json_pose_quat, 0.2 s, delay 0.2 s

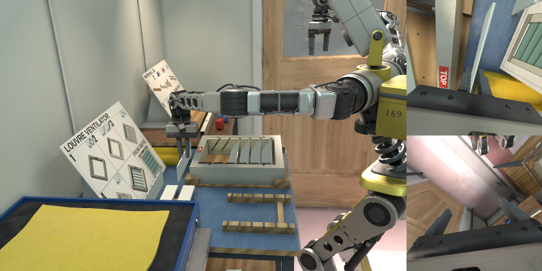R 381 -269 346, 0 0 -100, 0 100 0, 110. L 534 409 56, 0 0 -100, 81 58 0, 14. Base. Camera -426 1225 609, 67 -65 -36, -71 -70 -6
{"right": {"position": [0.381, -0.269, 0.346], "rotation": [0.000, 0.000, 1.000, 0.000], "gripper": 0.110}, "left": {"position": [0.534, 0.409, 0.056], "rotation": [0.001, -0.458, -0.889, -0.002], "gripper": 0.014}, "base": [0.000, 0.000, 0.000]}

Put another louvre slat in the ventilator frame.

{"left": {"position": [0.534, 0.409, 0.053], "rotation": [0.000, -0.457, -0.889, -0.002], "gripper": 0.000}}
